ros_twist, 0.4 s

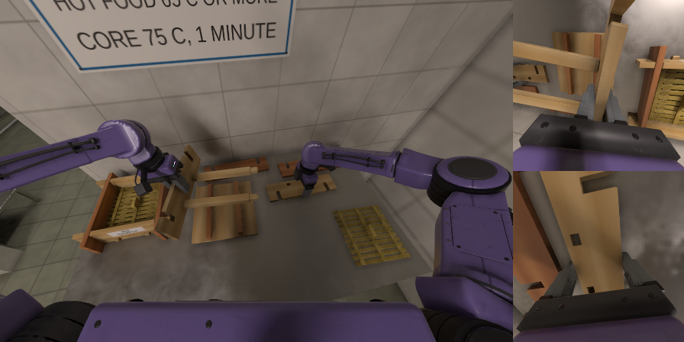R 535 -195 864, 0 0 -100, -98 -22 0, 79. L 412 231 1042, 0 -26 -97, 0 97 -26, 18. Base. Head 0 52. Camera 126 0 1492, 62 0 -78, 0 -100 0

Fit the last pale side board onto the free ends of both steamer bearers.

right_twist: {linear: {x: 0.001, y: 0.000, z: 0.119}, angular: {x: 0.00, y: 0.00, z: 0.00}}
right_gripper: {position: 0.069}
left_twist: {linear: {x: 0.000, y: 0.000, z: 0.000}, angular: {x: 0.00, y: 0.00, z: 0.00}}
left_gripper: {position: 0.000}
cmd_vel: {linear: {x: 0.000, y: 0.000}, angular: {z: 0.000}}
head: {pan: 0.00, tilt: 0.00}
